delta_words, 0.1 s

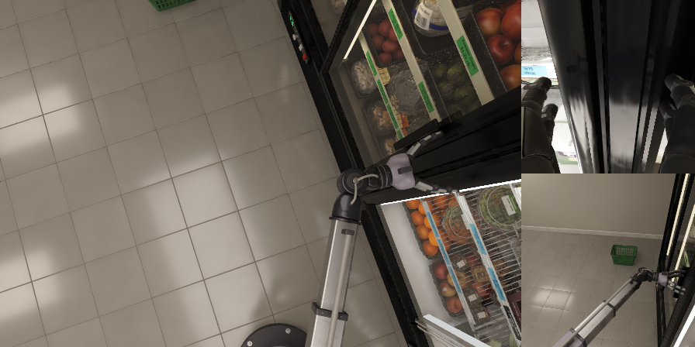R 480 1000 163, 98 0 21, -21 0 98, 126, tips 19 -74 147, 18 74 146, -18 74 146, -18 -74 146. Camera 2219, 0 99 13, 100 0 0

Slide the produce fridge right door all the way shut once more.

R left 36 near 12 ccw 1i500500500m500501501r500500500
